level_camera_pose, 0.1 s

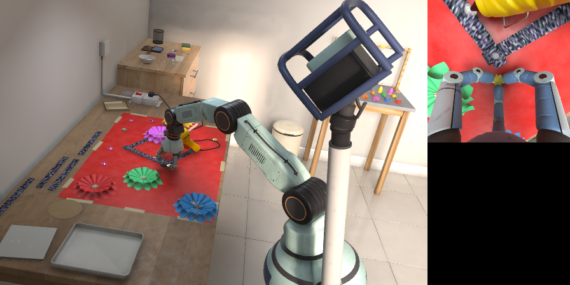R -74 952 1599, -3 100 8, 99 4 -10, 17, tips 0 -17 132, 14 8 132, -14 8 132. Base. Camera 1722, 6 45 89, 99 -13 0
R482738650497600508599504490017t500500500i500500500m500500500 B500500500

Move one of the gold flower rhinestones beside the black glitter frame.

R481738650496600508599504490014t500502499i499499499m502499498
